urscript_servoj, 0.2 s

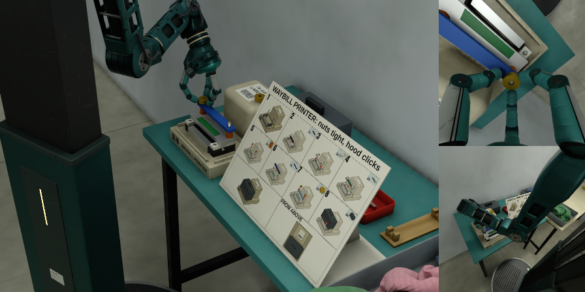R joints -9 4 98 -40 -113 -81, 381 -18 133, 0 0 -100, 23 97 0, 34, tips 0 -27 152, 18 11 150, -23 13 152. Torso joints 828. Base. Camera -841 -956 994, 68 49 -55, 59 -81 0
servoj([-0.1566, 0.0678, 1.7112, -0.7038, -1.9764, -1.4085])
rq_move(197)
set_thumb([0.000, -0.027, 0.152])
set_index([0.018, 0.011, 0.150])
set_middle([-0.023, 0.013, 0.152])
set_torso([0.828])
set_base([0.000, 0.000, 0.0000])

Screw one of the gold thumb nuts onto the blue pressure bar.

servoj([-0.1576, 0.0677, 1.7122, -0.7058, -1.9790, -1.4069])
rq_move(184)
set_thumb([0.000, -0.029, 0.152])
set_index([0.025, 0.015, 0.152])
set_middle([-0.024, 0.014, 0.152])
